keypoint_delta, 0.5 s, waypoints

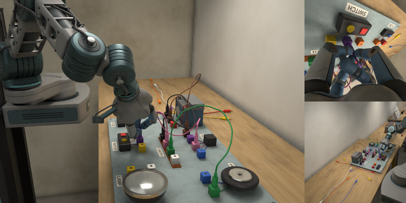R -36 316 726, 14 79 60, 17 -62 77, 0, tips 0 -20 157, 10 0 157, 0 -23 109, -10 0 157. Base. Camera 1247, 0 32 95, 100 -1 0

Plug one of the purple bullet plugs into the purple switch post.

R500519500500500501500500501t500500501i486500493m500500500r515500493 B500500500
